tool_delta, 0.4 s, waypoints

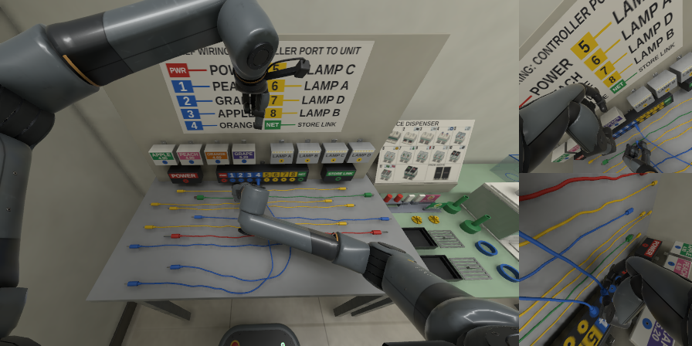R -34 539 451, 36 52 77, -91 38 17, 0, tips 15 34 107, 25 56 109, 6 45 63, -14 43 56. L -1 231 432, 0 100 0, 3 0 -100, 15, tips 17 -24 108, 26 -68 109, 6 -44 75, -13 -41 67. Base. Camera 617, 0 70 71, 100 0 0

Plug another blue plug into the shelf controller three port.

R492522538496500497499t506519490i499481485m500500501r500500500 L500500500500500500501t500501499i500500500m500500500r500500499 B500500501
